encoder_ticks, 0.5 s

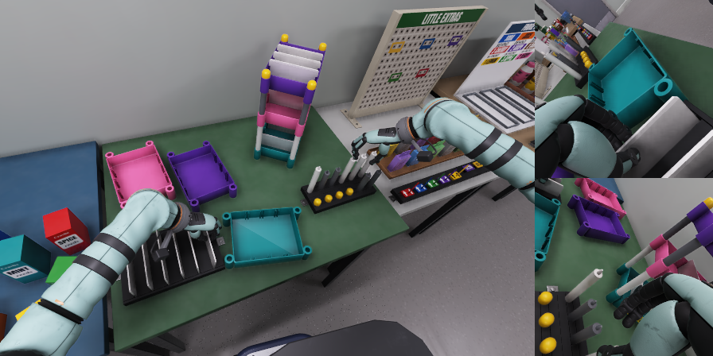R joints 47 59 -38 92 101 -70 1, 539 -239 951, 0 0 -100, 64 77 0, 30, tips 13 18 104, 18 60 105, 4 61 105. L joints 31 47 -36 90 104 -74 -35, 446 201 812, 0 0 -100, -17 99 0, 0, tips 14 -37 101, 18 -49 103, 4 -49 102. Torso joints 288. Base. Camera 154 175 1437, 58 -22 -79, -22 -97 11
2581,2715,1619,3097,3195,1249,2057,30,13,18,104,18,60,105,4,61,105,2399,2586,1634,3077,3229,1209,1648,0,14,-37,101,18,-49,103,4,-49,102,288,0,0,2048

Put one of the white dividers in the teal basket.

2581,2714,1619,3096,3195,1249,2055,30,13,17,105,18,60,105,4,61,105,2483,2570,1611,3174,3251,1149,1783,0,15,-47,96,18,-44,102,4,-44,100,288,0,0,2048
